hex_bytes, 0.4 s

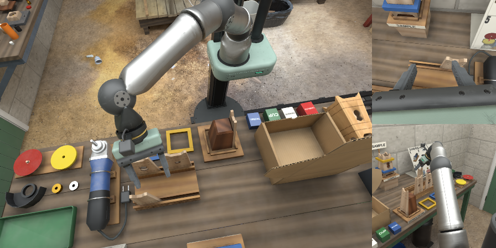R -114 502 121, 22 79 -57, -94 1 -34, 70. Base. Camera 712, -5 87 48, 100 5 0

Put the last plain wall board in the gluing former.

897A438996987E79C55DB800800800
